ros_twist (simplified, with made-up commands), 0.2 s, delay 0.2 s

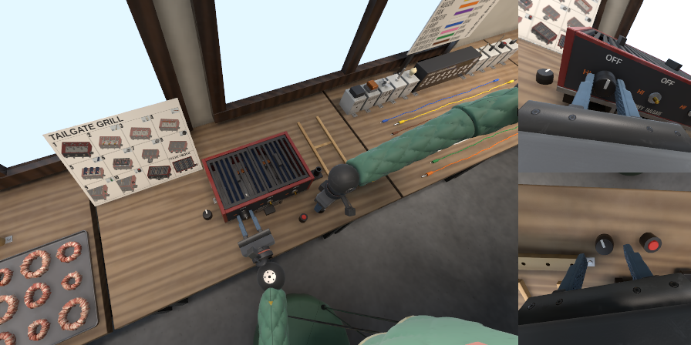R 509 -198 59, 0 0 -100, -25 97 0, 60. L 570 90 88, 100 -2 0, -2 -99 16, 35. Base. Camera 330 186 905, 41 -23 -88, -41 -91 4

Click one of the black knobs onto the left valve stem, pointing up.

right_twist: {linear: {x: 0.000, y: -0.001, z: -0.065}, angular: {x: 0.00, y: 0.00, z: 0.00}}
right_gripper: {position: 0.060}
left_twist: {linear: {x: 0.011, y: -0.002, z: 0.000}, angular: {x: 0.00, y: 0.00, z: 0.00}}
left_gripper: {position: 0.000}
cmd_vel: {linear: {x: 0.000, y: 0.000}, angular: {z: 0.00}}
